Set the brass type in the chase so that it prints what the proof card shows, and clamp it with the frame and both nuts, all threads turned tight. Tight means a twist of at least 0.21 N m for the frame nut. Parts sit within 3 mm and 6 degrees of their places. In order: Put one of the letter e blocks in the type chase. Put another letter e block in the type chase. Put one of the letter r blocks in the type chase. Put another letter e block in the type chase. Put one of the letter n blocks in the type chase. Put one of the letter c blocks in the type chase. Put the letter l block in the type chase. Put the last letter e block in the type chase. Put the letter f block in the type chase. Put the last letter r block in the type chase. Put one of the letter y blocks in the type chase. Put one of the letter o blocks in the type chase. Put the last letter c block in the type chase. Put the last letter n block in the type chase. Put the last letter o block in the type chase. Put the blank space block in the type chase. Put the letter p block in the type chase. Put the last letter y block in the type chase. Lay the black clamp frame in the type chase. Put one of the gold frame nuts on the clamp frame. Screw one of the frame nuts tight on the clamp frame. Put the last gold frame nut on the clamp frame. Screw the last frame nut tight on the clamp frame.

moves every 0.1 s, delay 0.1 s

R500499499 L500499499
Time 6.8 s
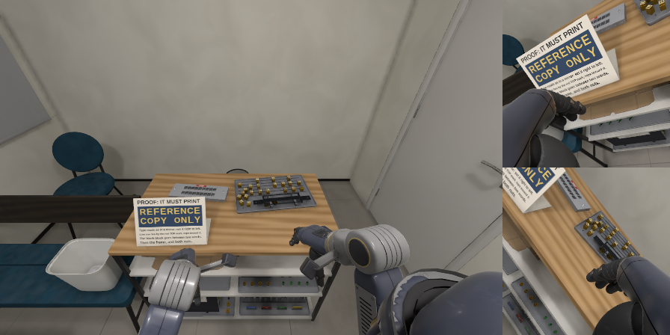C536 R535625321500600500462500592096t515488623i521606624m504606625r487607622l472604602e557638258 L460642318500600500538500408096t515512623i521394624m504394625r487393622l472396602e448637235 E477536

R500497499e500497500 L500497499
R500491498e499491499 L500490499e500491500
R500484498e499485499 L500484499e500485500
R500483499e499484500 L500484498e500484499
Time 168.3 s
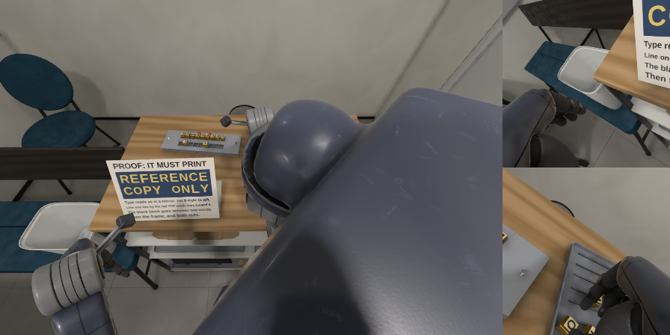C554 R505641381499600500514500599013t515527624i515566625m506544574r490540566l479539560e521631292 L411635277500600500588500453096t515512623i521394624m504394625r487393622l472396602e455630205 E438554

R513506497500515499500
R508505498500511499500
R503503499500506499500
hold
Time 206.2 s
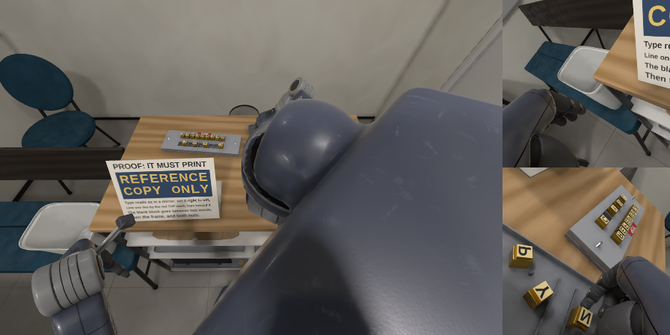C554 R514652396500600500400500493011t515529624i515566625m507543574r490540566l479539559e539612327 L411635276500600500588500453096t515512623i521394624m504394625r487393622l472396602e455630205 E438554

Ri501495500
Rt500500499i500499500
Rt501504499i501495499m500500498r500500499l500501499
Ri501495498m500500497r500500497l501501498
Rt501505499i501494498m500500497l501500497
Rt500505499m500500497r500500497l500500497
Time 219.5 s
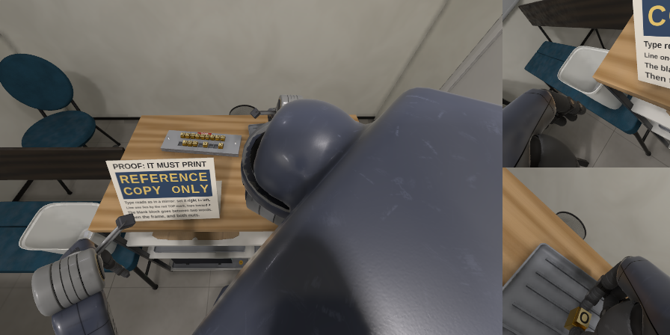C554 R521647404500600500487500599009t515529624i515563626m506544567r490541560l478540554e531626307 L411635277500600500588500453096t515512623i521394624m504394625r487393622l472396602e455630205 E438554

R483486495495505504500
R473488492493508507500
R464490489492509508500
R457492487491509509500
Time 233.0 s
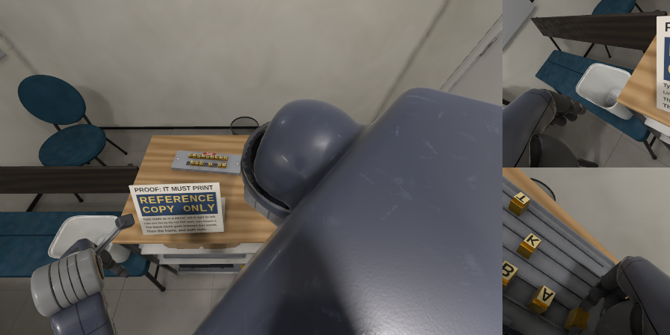C554 R594683400500600500489500599009t515530625i515562626m507544567r490541560l478540555e546610324 L411635276500600500588500453096t515512623i521394624m504394625r487393622l472396602e455630205 E438554

R491483498499501501500
R482489498
R471492497498501502500
R463493496498502502500
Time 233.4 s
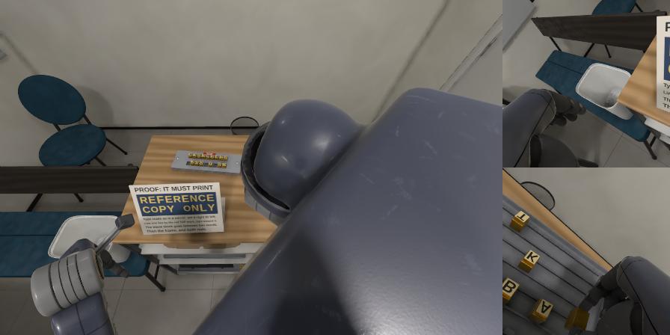C554 R589676400500600500489500599009t515530625i515562626m507544567r490541560l478540555e541615322 L411635276500600500588500453096t515512623i521394624m504394625r487393622l472396602e454630205 E438554

R457494496498502502500
R452495495498502502500
R451496495498502502500
R451497496498502503500
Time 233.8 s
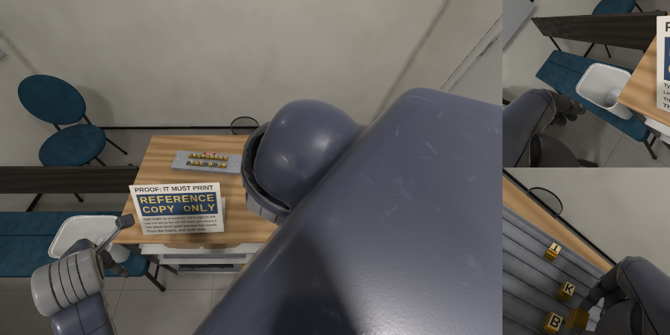C554 R568674398497600496493504600009t515530625i515562626m507544567r490541560l478540555e526625313 L411635276500600500588500453096t515512623i521394624m504394625r487393622l472396602e455630205 E438554

R451497496498502503500
R451497495498501502500
R451497495498501502500
R451497495498502503500
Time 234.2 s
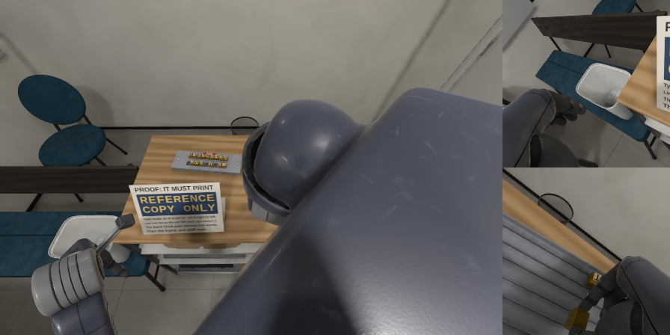C554 R546673397494600493495507600009t515530625i515562626m507544567r490541560l478540555e518629305 L411635277500600500588500453096t515512623i521394624m504394625r487393622l472396602e455630205 E438554

R451497495498502503500
R451498496498502502500
R451498496498502502500
R450498495498502503500t502507498r500501499l501500499
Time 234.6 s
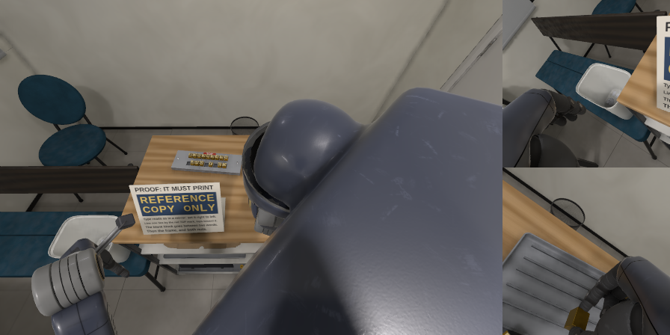C554 R524672395490599490498510600009t515530625i515562626m507544567r490541560l478540555e513631299 L411635277500600500588500453096t515512623i521394624m504394625r487393622l472396602e455630205 E438554

R450498495498502503500
R451499495498501503500
R451499496498501502500
R451499496498502502500
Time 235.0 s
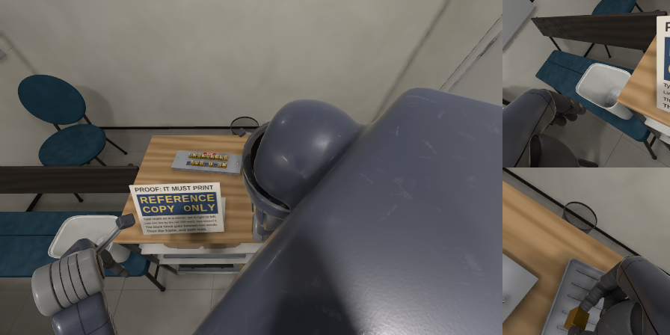C554 R504672394486598488500512599009t516530624i515562626m507544567r490541559l479540554e511631297 L411635277500600500588500453096t515512623i521394624m504394625r487393622l472396602e455630205 E438554

R451499496498502503500
R451500495498502503500
R451500495499502502500
R451500495499502502500
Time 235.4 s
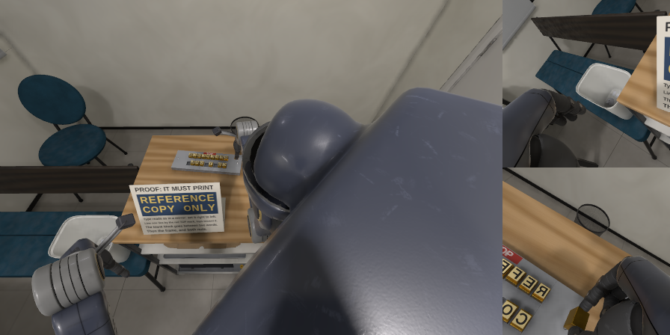C554 R482672392483597485503516599009t516530624i515562626m507544567r490541559l479540554e509631299 L411635277500600500588500453096t515512623i521394624m504394625r487393622l472396602e455630205 E438554

R453501495498502503500
R456502495498502503500
R463502497499502502500
R470503497499502502500t500507499e494496511
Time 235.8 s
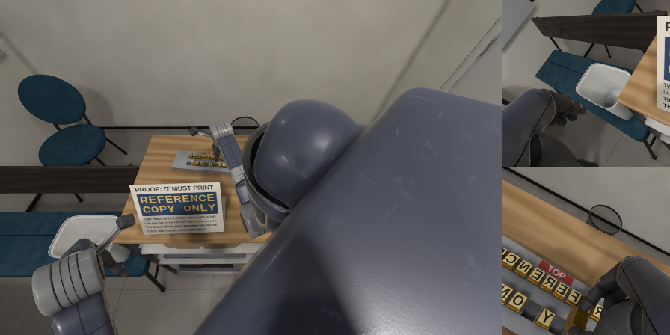C554 R458673390479596483506519598009t516530624i515562626m507544567r490541559l479540554e503629304 L411635277500600500588500453096t515512623i521394624m504394625r487393622l472396602e455630205 E438554

R480503497499502502500
R488502498499501502500
R494501498
hold
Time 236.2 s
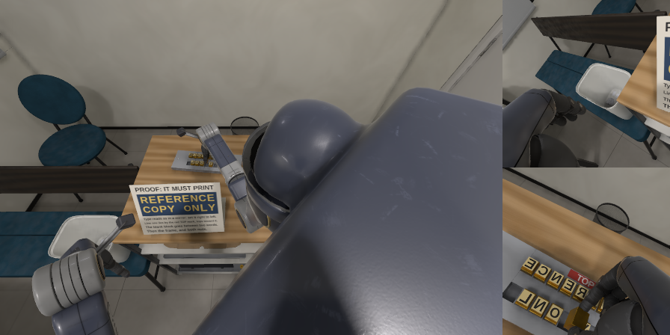C554 R450675390476595482507520598009t516529625i515562626m507544567r490541559l479540554e502628306 L411635277500600500588500453096t515512623i521394624m504394625r487393622l472396602e455630205 E438554

hold
R501505499501499498500
R501512500501498497500
R500512500
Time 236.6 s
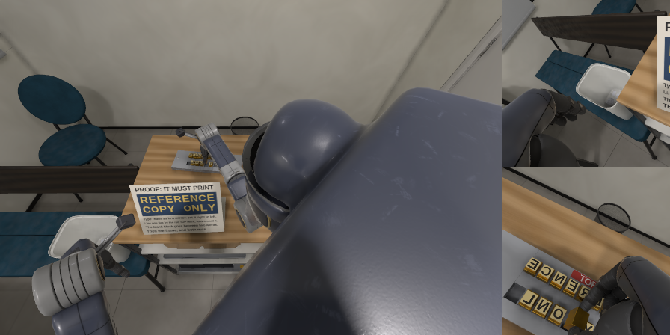C554 R450676390477596482507520598009t516530625i515562626m507544567r490541559l479540554e502628306 L411635277500600500588500453096t515512623i521394624m504394625r487393622l472396602e455630205 E438554

R500508499
R500505499
R501503499
R503500501
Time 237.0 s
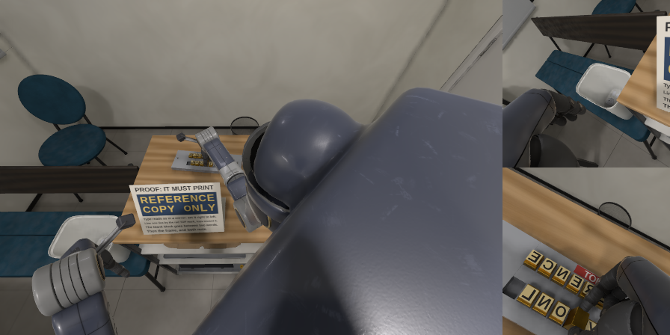C554 R450681390479596482506520598009t516530625i515562626m507544567r490541559l479540554e502628306 L411635277500600500588500453096t515512623i521394624m504394625r487393622l472396602e455630205 E438554

R504499501501500498500
R501500499505500493500
R497501497509500487500
R495502496509500484500
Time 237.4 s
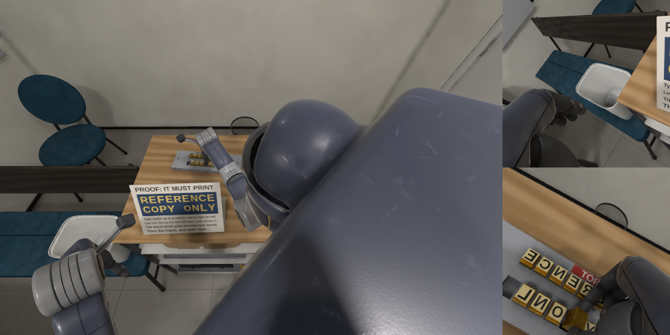C554 R451682391483597485507516598009t516529625i515562626m507544567r490541559l479540554e501628306 L411635277500600500588500453096t515512623i521394624m504394625r487393622l472396602e455630205 E438554

R495503496507500485500t499508498
R496503497504500491500
R498502498
hold
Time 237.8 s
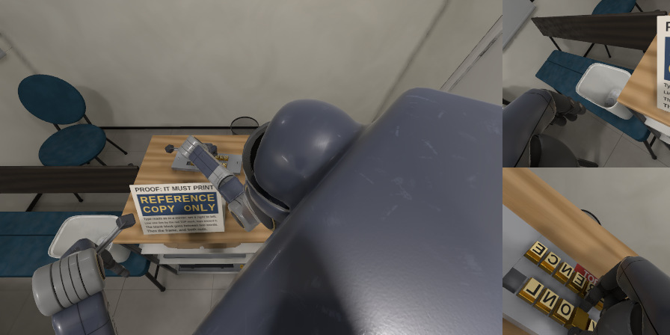C554 R449683390503600495509505600009t516529625i515562626m507544567r490541559l479540554e499627307 L411635277500600500588500453096t515512623i521394624m504394625r487393622l472396602e455630205 E438554

hold
hold
hold
R500501499t500504499i501497499
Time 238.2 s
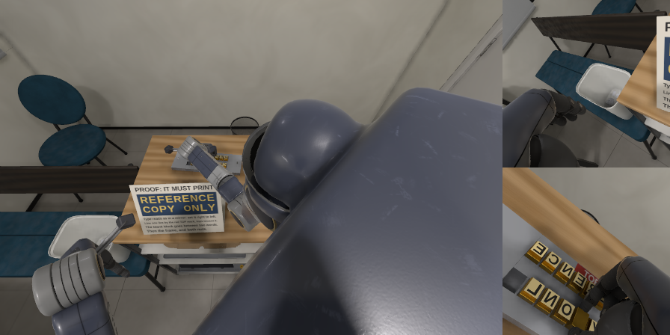C554 R449683390503600495509504600009t516529625i515562626m507544567r490541559l479540554e498627307 L411635277500600500588500453096t515512623i521394624m504394625r487393622l472396602e455630205 E438554

Rt501500500i501500500
Rt500499500i500502500
Rt500498500i499503500
Rt500497500i499505500
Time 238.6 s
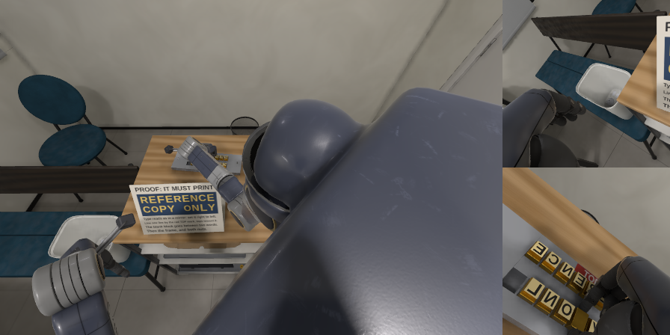C554 R449683390503600495509504600012t516527625i516562625m507544567r490541559l479540554e498627307 L411635277500600500588500453096t515512623i521394624m504394625r487393622l472396602e455630205 E438554

Rt499496499i499507500m500500502r500500502l500500501
R501500499t499498499i499508500l500499502
Rt499500500i500508501m499501503l500498503
Rt500501500i500506501m499500502r500500502l501498503
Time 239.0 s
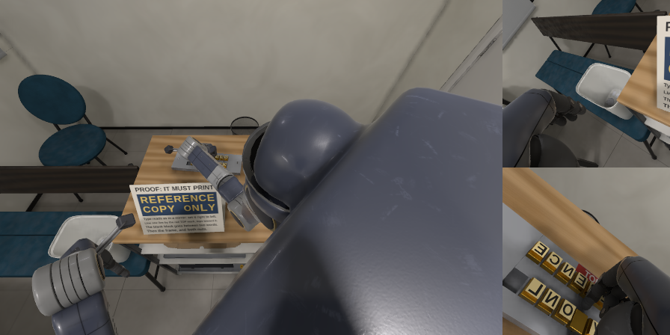C554 R449683390503600495509504600017t515524624i515567625m507544569r490541561l478540555e498627307 L411635277500600500588500453096t515512623i521394624m504394625r487393622l472396602e455630205 E438554

Rm500500502r500500502
R501498499t500501500m500500502r500500502l501500502
R501493499m500500502r500500502
R500486500m500500502r500500502
